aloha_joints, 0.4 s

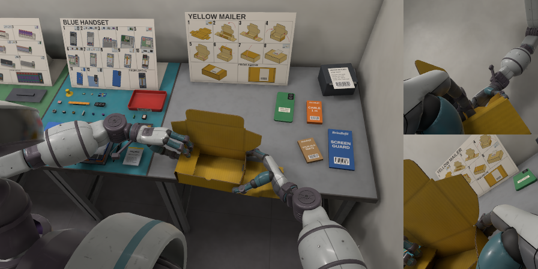R joints 17 56 -22 103 133 -30 -13, 565 -226 40, -6 94 -32, 100 7 0, 119, tips 22 -19 148, 30 129 151, 6 129 154. L joints 53 45 -59 102 136 -38 -91, 565 -24 67, 5 -72 -69, -4 69 -72, 32, tips 22 -30 152, 30 -80 153, 6 -84 153. Torso joints 496. Base. Camera 22 -358 986, 55 25 -79, 29 -95 -10
[0.922, 0.777, -1.026, 1.784, 2.375, -0.659, -1.582, 0.27, 0.022, -0.030, 0.152, 0.030, -0.080, 0.153, 0.006, -0.084, 0.153, 0.296, 0.970, -0.391, 1.802, 2.320, -0.527, -0.234, 1.00, 0.022, -0.019, 0.148, 0.030, 0.129, 0.151, 0.006, 0.129, 0.154, 0.496, 0.000, 0.000, 0.000]

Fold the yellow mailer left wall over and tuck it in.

[0.999, 0.792, -1.111, 1.813, 2.280, -0.600, -1.465, 0.23, 0.022, -0.028, 0.154, 0.030, -0.087, 0.155, 0.006, -0.087, 0.154, 0.303, 0.976, -0.404, 1.807, 2.310, -0.519, -0.224, 0.95, 0.020, 0.003, 0.152, 0.030, 0.108, 0.155, 0.005, 0.111, 0.154, 0.496, 0.000, 0.000, 0.000]
